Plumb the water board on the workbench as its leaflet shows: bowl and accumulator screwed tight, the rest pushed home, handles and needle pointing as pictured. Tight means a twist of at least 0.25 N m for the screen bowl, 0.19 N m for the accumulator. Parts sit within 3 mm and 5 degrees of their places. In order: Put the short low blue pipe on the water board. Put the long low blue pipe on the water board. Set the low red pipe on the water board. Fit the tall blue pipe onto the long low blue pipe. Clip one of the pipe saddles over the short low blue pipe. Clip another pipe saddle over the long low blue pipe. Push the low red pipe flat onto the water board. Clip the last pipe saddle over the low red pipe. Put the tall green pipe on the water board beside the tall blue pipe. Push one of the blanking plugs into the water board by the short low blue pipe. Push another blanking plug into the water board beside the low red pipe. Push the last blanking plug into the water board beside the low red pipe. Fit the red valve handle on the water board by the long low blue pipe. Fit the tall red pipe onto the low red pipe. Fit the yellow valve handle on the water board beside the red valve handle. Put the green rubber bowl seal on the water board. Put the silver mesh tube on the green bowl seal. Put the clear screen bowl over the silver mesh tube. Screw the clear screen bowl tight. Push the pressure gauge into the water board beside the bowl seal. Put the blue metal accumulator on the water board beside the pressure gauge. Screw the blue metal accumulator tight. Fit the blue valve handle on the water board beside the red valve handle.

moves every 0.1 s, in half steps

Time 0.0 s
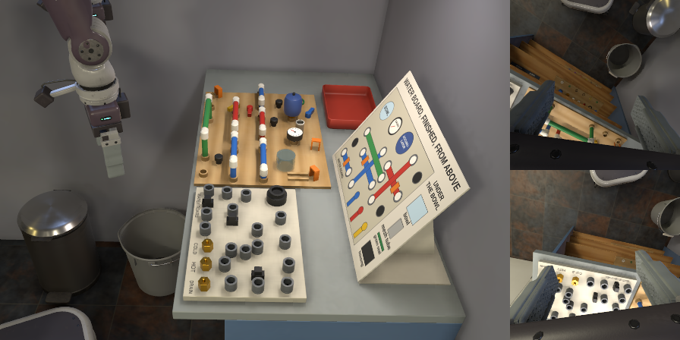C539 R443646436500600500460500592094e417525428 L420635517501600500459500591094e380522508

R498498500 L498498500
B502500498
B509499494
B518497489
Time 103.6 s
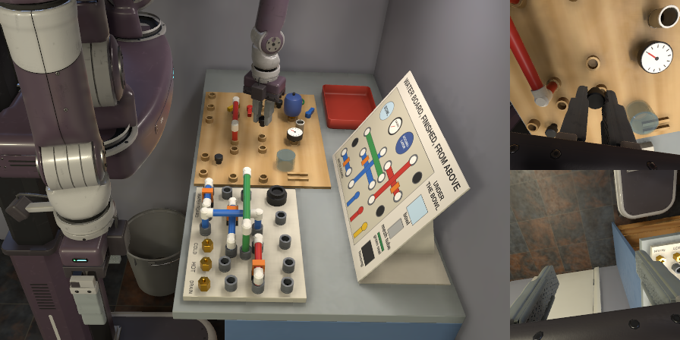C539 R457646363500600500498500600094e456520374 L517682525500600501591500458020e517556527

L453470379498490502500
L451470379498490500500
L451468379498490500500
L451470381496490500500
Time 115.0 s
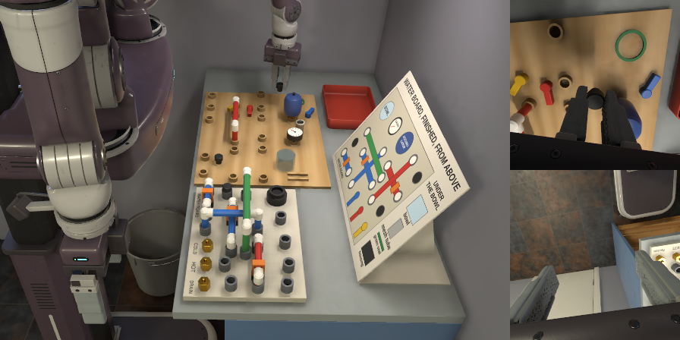C539 R457646363500600500498500600094e456520373 L530680572500600501597500475021e505561552

L479440390
L475466372
L473484366
L474490364
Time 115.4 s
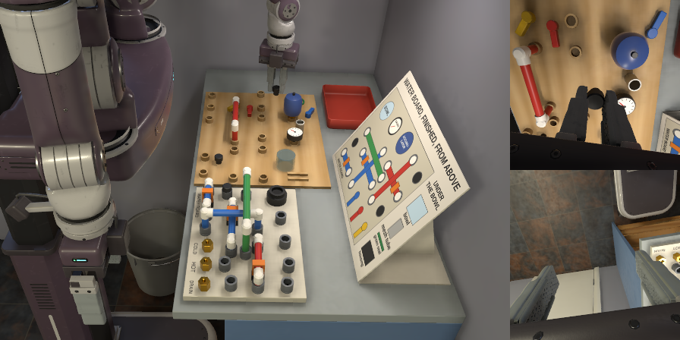C539 R457646363500600500498500600094e456520373 L526671546500600501597500475021e507548536

Re500500502 L473490366e527476412
L473490366
L473490366
Re500500498 L471492366e493490386
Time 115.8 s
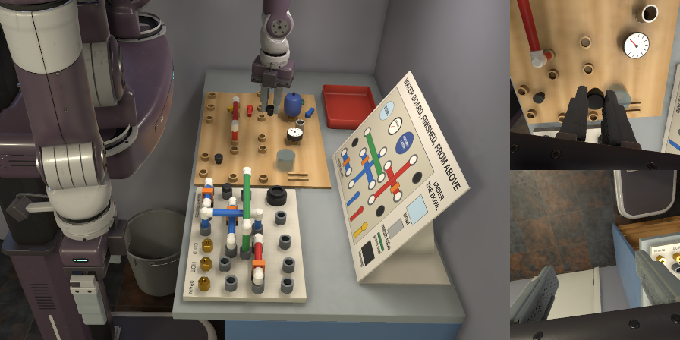C539 R457646363500600500498500600094e456520373 L521669518500600500597500475021e512543516

Re500500496 L471490366e477492382
L475488368
L479486368500502500500
L481486368
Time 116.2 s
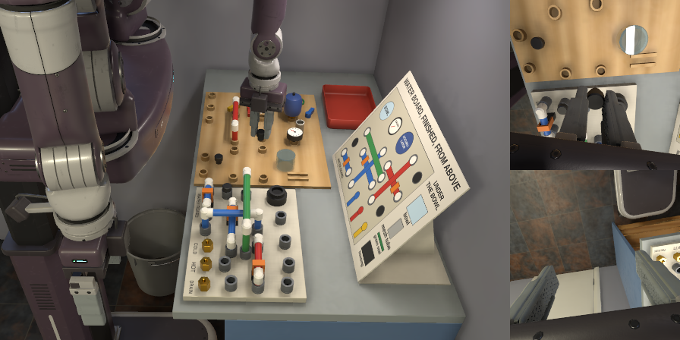C539 R457646363500600500498500600094e456520373 L516669493500600501597500475021e508542490

L483486366
Re500500498 L484490364e437502407
L484492362
L482492364
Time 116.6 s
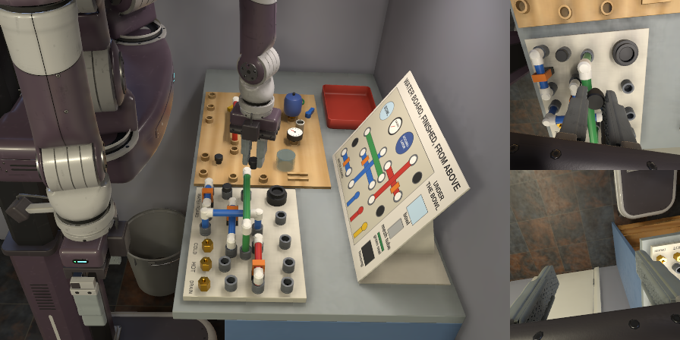C539 R457646363500600500498500600094e456520373 L511667461500600500597500474021e499542469

L476498364500500500500
L474500364
L475506368
L475514370
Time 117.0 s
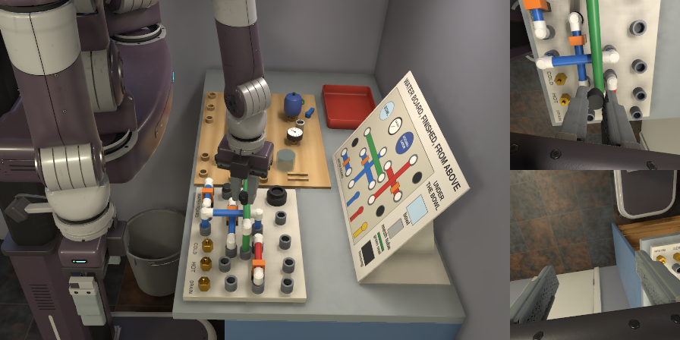C539 R457646363500600500498500600094e456520373 L506667432500600501597500474021e489546453

L477538384
L481574408
L487588436
L491578454
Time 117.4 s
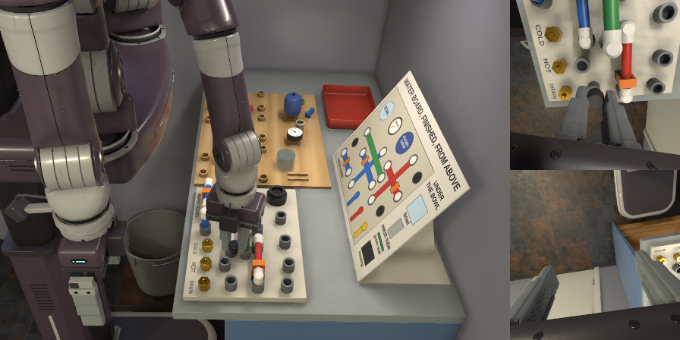C539 R457646362500600500498500600094e456520373 L503680411499600501597501474021e485563440

L494556470
L494534484
L496516494
hold
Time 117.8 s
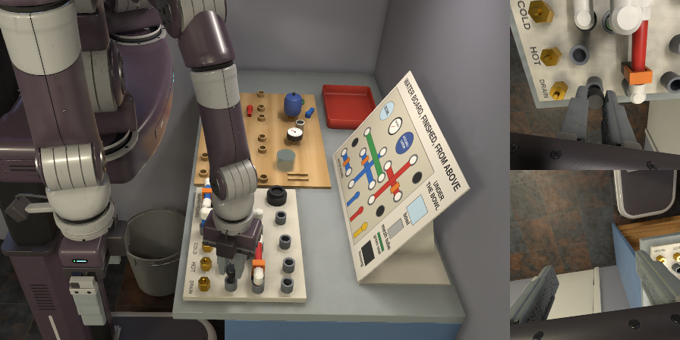C539 R457646363500600500498500600094e456520373 L502689407500600500597500474021e485571437

hold
hold
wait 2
L500498504
hold
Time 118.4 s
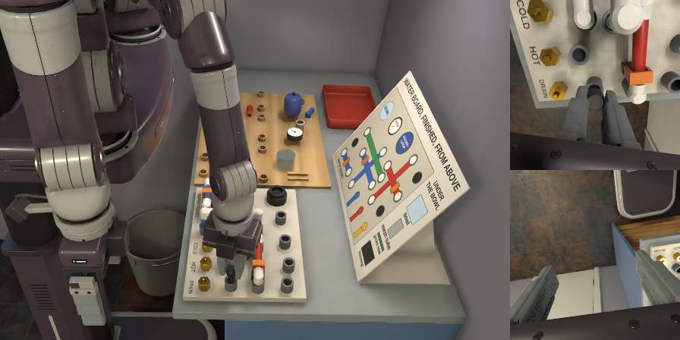C539 R457646363500600500498500600094e456520373 L502689407500600500597500474021e485571437

hold
hold
L498502500
L498506500
L498508500
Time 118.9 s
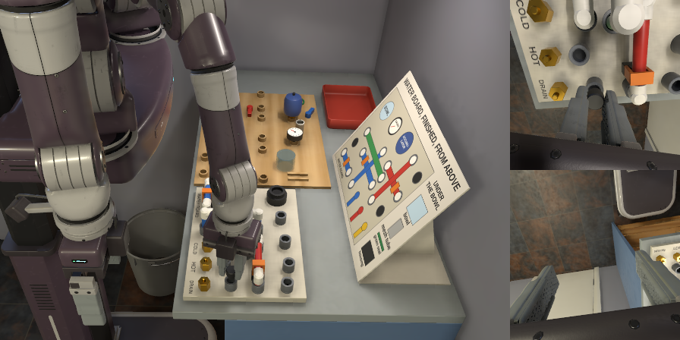C539 R457646363500600500498500600094e456520373 L502689406500600500597500474021e485572437

L498510502
L498510502
L498510502
L500510502
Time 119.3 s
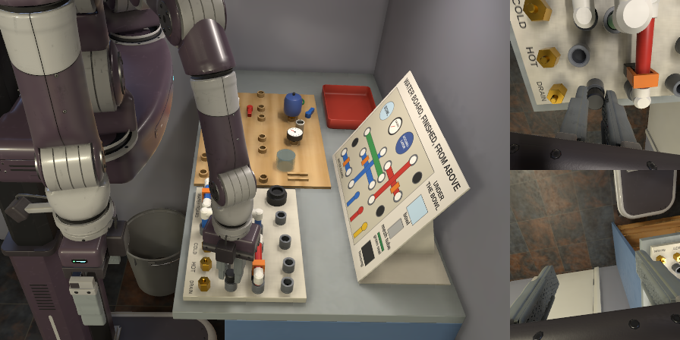C539 R457646363500600500498500600094e456520373 L502692406500600500597500474021e485574437

L500512502
L500514502
L500514502
L500516502
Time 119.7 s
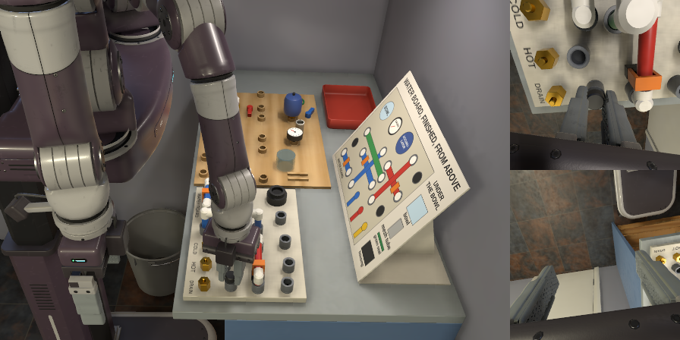C539 R457646363500600500498500600094e456520373 L502693406500600500597500474021e485576437

L500514502
hold
L500506502
L500504502
hold
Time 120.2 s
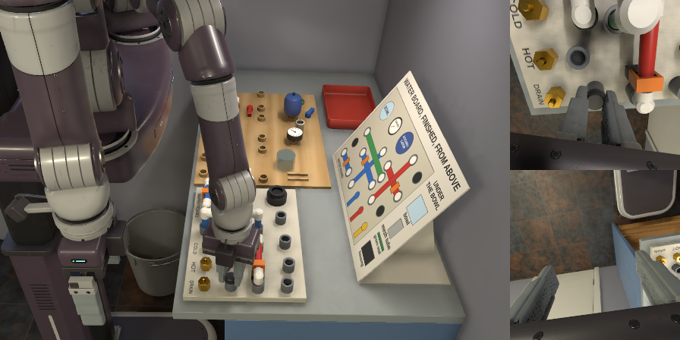C539 R457646363500600500498500600094e456520373 L502694406500600500597500474021e485576436

L500502502
hold
hold
L500498502
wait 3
L500498502500500500521
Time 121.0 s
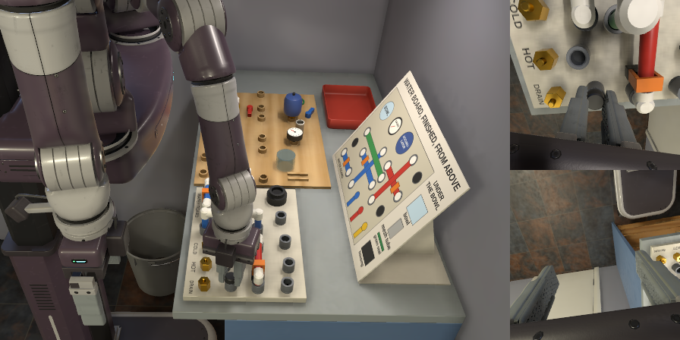C539 R457646363500600500498500600094e456520373 L502694406500600500597500474022e485576437

hold
hold
hold
L498494502
L498474502
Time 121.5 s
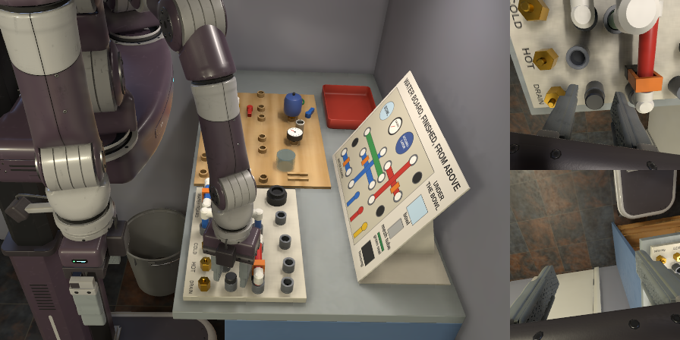C539 R457646363500600500498500600094e456520373 L502693406500600500597500474042e485576437

L498450510500498500500
L498428530500494500500
L493418554500488500500
L491422580500482500500
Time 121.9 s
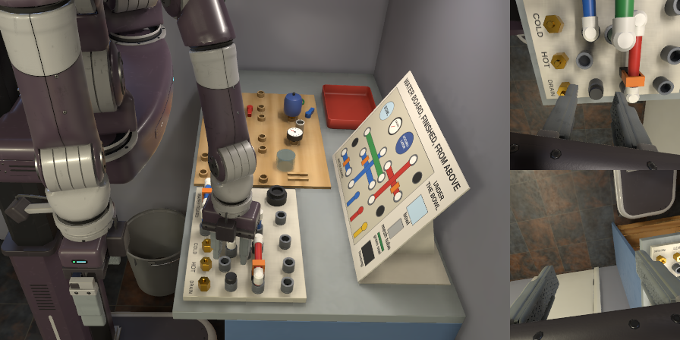C539 R457646363500600500498500600094e456520373 L501682410500600500597500477042e484561441

L489436602502478500500
L485464620502474502500
L483488628502472502500
L485498630502472500500
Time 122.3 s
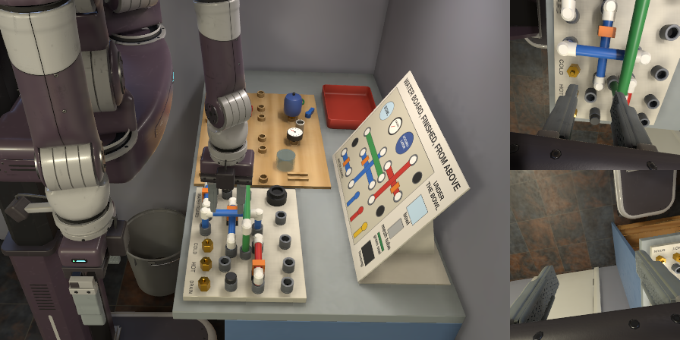C539 R457646363500600500498500600094e456520373 L498671435500600499600500496042e487547452

L485500632502470500500
L483500632502470502500
L483500630502470502500
L485504630500472500500
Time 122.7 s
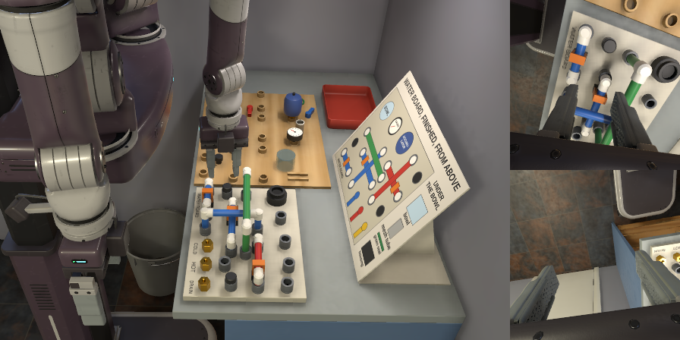C539 R457646363500600500498500600094e456520373 L495671459500600500599500515042e494545464

L485514628502472500500
L485538620502472500500
L485558612502474500500
L487564604502476500500
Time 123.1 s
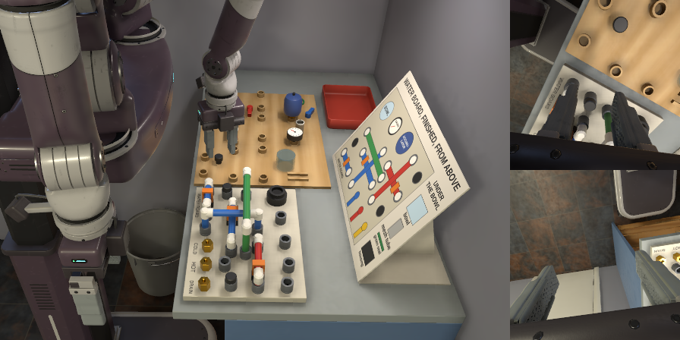C539 R457646363500600500498500600094e456520373 L493677485499600499594501535042e508554484

L487560598502478498500
L489550582502482498500
L489536560502486498500e519546580
L494522536e511530546
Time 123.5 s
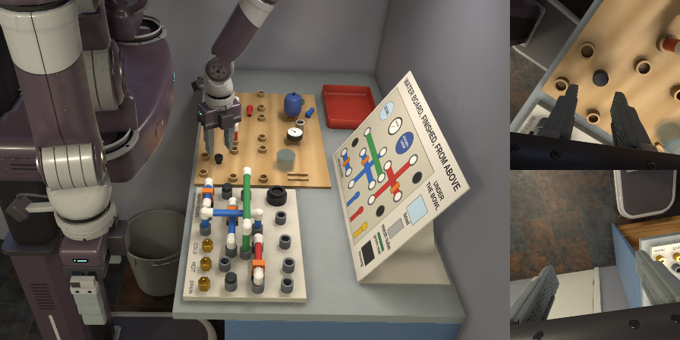C539 R457646363500600500498500600094e456520373 L490690505500600499587501549042e515568506

L496510520502496500500
L498504508
hold
hold
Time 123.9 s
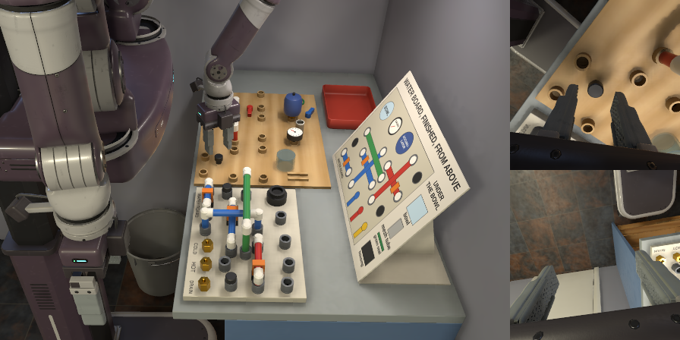C539 R457646363500600500498500600094e456520373 L490691507500600500586501551042e516570510

hold
L500506500
L502514500
L502522500
